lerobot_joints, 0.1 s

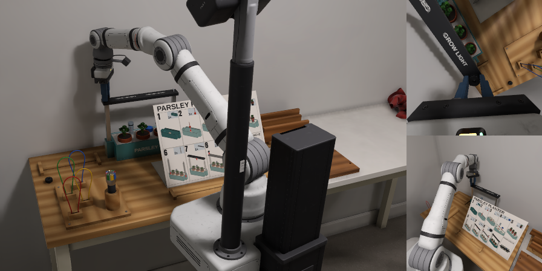R joints -12 47 55 0 78 139, 734 149 256, 0 0 -100, -81 59 0, 25. Torso joints 554. Base. Camera -875 784 984, 74 -50 -46, -55 -84 3
{"j1.pos": -12.4, "j2.pos": 47.2, "j3.pos": 54.7, "j4.pos": 0.0, "j5.pos": 77.9, "j6.pos": 138.5, "grip.pos": 22, "t1.pos": 554.5, "forward.pos": 0.0, "left.pos": 0.0, "turn_left.pos": 0.0}

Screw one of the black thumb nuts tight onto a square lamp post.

{"j1.pos": -12.5, "j2.pos": 46.9, "j3.pos": 55.2, "j4.pos": -0.1, "j5.pos": 77.3, "j6.pos": 145.2, "grip.pos": 31, "t1.pos": 554.5, "forward.pos": 0.0, "left.pos": 0.0, "turn_left.pos": 0.0}
